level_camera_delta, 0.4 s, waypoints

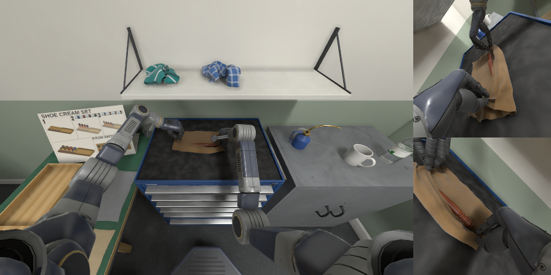R 84 553 484, -5 100 6, -24 -7 97, 6, tips 15 37 124, 21 56 127, 4 59 125, -13 58 122, -29 61 110. L -149 549 528, 18 98 10, -97 19 -17, 0, tips 14 -40 125, 23 -50 126, 5 -46 125, -13 -47 122, -28 -49 109. Base. Head 0 46. Camera 1548, 0 72 70, 100 0 0

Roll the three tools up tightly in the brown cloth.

R499502500500500500522t500488500i500513498m500510500r500511499l501509499 L500500500t503482493i497512495m500503498r500500500l500500500 B500500500
